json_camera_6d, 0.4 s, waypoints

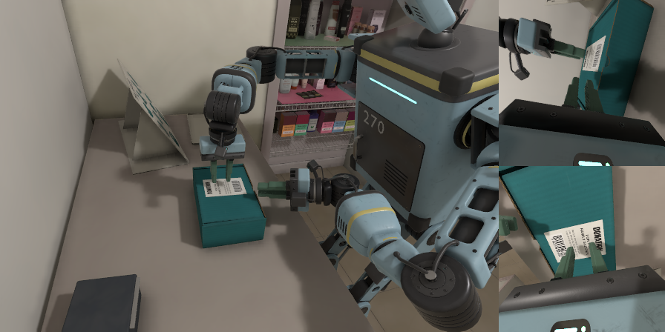R -78 31 803, -9 81 57, -97 7 -25, 28. L 35 63 771, -99 -1 17, 10 80 60, 13. Base. Camera 1459, 7 -82 -56
{"right": {"position": [-0.078, 0.031, 0.803], "rotation": [0.243, 0.575, -0.781, -0.966, 0.072, -0.248], "gripper": 0.028}, "left": {"position": [0.035, 0.063, 0.771], "rotation": [0.136, -0.604, 0.785, 0.097, 0.797, 0.596], "gripper": 0.013}, "base": [0.000, 0.000, 0.000]}

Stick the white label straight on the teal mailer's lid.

{"right": {"position": [-0.047, 0.044, 0.822], "rotation": [0.243, 0.576, -0.781, -0.966, 0.074, -0.246], "gripper": 0.028}, "left": {"position": [0.043, 0.072, 0.744], "rotation": [0.136, -0.604, 0.785, 0.095, 0.797, 0.597], "gripper": 0.013}, "base": [0.000, 0.000, 0.000]}
